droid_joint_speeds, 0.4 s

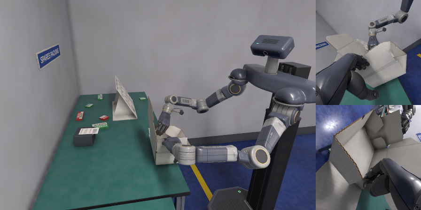R joints 42 52 -57 78 71 -68 -78, 606 -173 877, 49 -2 -87, 10 99 4, 0, tips 15 37 124, 22 49 125, 4 52 125, -12 52 121, -27 48 109. L joints 28 68 -45 38 107 -92 -84, 608 147 952, 2 -48 -88, -4 87 -48, 73, tips 14 -1 124, 21 -91 126, 4 -87 125, -12 -93 121, -28 -94 107. Torso joints 532. Base. Camera 863 977 1552, -19 -91 -38, -98 20 1

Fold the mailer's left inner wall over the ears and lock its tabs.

[0.00, -0.01, 0.00, 0.01, -0.01, 0.00, 0.00, 1.00, 0.000, 0.000, 0.000, 0.001, -0.003, -0.001, 0.002, -0.003, 0.001, 0.000, 0.000, 0.000, 0.002, -0.004, 0.000, -0.09, -0.15, -0.05, 0.22, 0.05, 0.26, 0.07, 0.21, 0.000, 0.000, 0.000, 0.000, 0.000, 0.000, 0.001, -0.005, 0.000, 0.000, 0.000, 0.000, 0.000, 0.000, 0.000, 0.003, 0.000, 0.000, 0.000]
